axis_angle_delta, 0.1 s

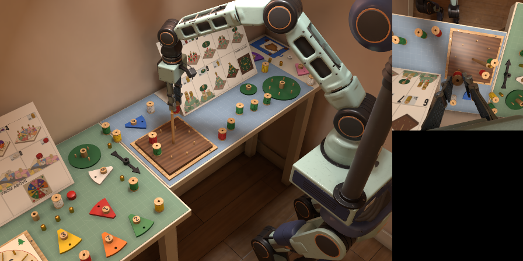R 565 242 145, -1 -1 -100, -42 91 0, 29. Base. Camera -345 927 1125, 54 -46 -70, -65 -76 0

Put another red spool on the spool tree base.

position: 0.0 0.5 -0.7; rotation: 0.90 -0.41 -0.11 0.4; gripper: 2.3
